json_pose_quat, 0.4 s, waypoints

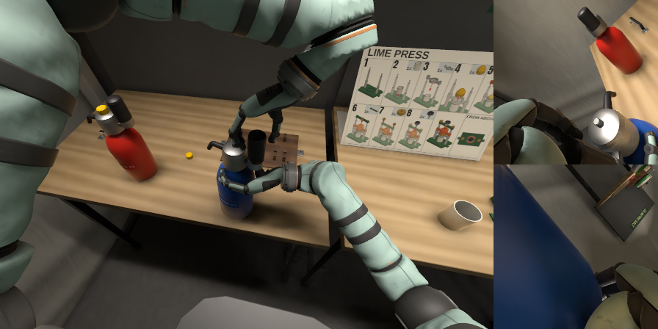R 430 121 174, 49 87 1, -87 49 0, 57, tips 11 3 105, 15 79 105, 2 66 106. L 426 65 279, -7 2 -100, 34 -94 -4, 44, tips 13 -11 104, 17 -68 105, 4 -68 105. Base. Head 12 43. Camera 149 16 558, 60 15 -78, 21 -98 -3
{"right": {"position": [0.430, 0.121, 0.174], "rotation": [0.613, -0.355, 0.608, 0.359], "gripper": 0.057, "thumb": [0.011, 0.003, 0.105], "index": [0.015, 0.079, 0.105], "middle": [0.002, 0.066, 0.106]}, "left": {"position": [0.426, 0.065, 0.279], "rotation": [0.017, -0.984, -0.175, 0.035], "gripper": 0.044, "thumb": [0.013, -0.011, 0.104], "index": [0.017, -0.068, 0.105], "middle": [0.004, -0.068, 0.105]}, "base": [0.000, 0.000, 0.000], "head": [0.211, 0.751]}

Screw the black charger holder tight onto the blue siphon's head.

{"right": {"position": [0.432, 0.121, 0.168], "rotation": [0.611, -0.356, 0.610, 0.359], "gripper": 0.042, "thumb": [0.021, 0.031, 0.103], "index": [0.017, 0.057, 0.106], "middle": [0.003, 0.059, 0.104]}, "left": {"position": [0.426, 0.067, 0.278], "rotation": [0.022, -0.820, -0.571, 0.023]}, "head": [0.208, 0.752]}
